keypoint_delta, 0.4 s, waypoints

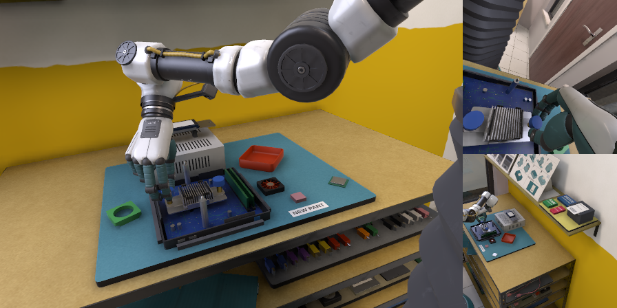R -146 287 472, -1 100 0, -11 0 -99, 21, tips 17 28 125, 25 64 126, 6 64 125, -10 43 56, -22 42 51. Base. Camera 356, -3 42 91, 100 7 0

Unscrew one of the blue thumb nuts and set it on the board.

R499500500534501494471501508t498497500i499506500m500506500r500496507l500498505 B500500500
